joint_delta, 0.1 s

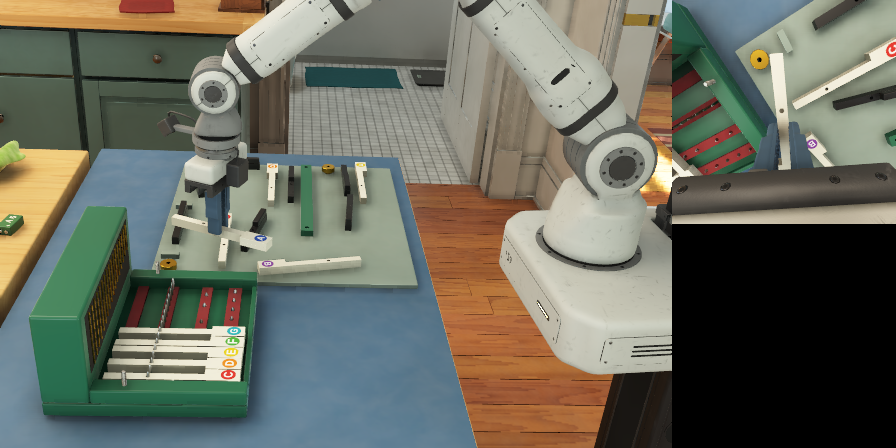R joints 6 39 91 0 50 24, 647 -61 980, 0 -1 -100, -50 -87 0, 11. Torso joints 551. Camera 647 1046 1571, -15 -87 -47, -99 14 5

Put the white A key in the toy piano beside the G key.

R439509481507509437489
